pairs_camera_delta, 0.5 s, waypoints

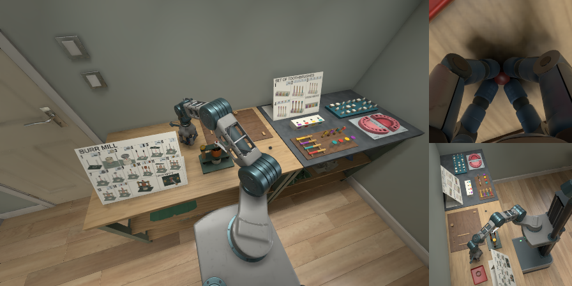R -167 -8 951, 0 65 76, 85 -40 34, 15, tips 0 -15 158, 18 0 158, 0 19 158, -17 0 157. Base. Head -15 50. Camera 1561, 0 -64 -76

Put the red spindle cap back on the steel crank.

position x=+1 y=-12 z=-14 rotation rx=+0.0 ry=+0.7 rz=+0.7 grip=-15 thumb thumb_x=+0 thumb_y=+16 thumb_z=-9 index index_x=-22 index_y=+0 index_z=-12 middle middle_x=+0 middle_y=-23 middle_z=-12 ring ring_x=+21 ring_y=+0 ring_z=-12 | base forward=+0 left=+0 turn_left=+0.0
